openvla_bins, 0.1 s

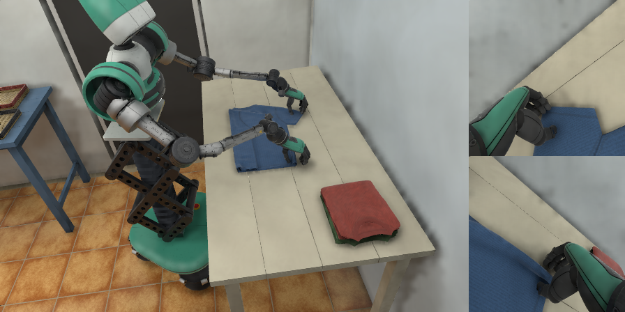R 248 14 1390, 11 75 65, 99 -15 0, 36, tips 15 22 124, 21 73 125, 4 73 125, -13 74 122, -28 75 109. L 304 -214 1646, 13 75 65, -99 16 2, 32, tips 15 -23 124, 21 -70 125, 4 -70 125, -13 -71 122, -27 -73 109. Base. Camera 1751, -11 -76 -65

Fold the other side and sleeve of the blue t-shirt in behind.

128 128 128 128 128 128 97 128 128 128 128 128 128 128 128 128 128 128 128 128 128 128 128 129 129 128 128 128 86 128 128 128 128 128 128 128 128 128 128 128 128 128 128 128 128 128 128
